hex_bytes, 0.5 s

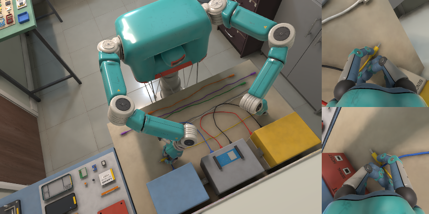R -105 992 230, -54 81 -22, 75 58 31, 0, tips 0 24 80, 13 0 123, 0 -5 97, -13 0 124. L 382 991 464, 50 82 28, 72 -58 39, 0, tips 0 -24 79, 13 0 123, 0 5 97, -13 0 123. Base. Camera 1021, -11 89 45, 99 13 0

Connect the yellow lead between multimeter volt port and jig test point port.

8088648D37FF7F07F4FFF8008008008008008008008008008008008008007A58C3800800800FFF800800800800800800800800800800800800800800800
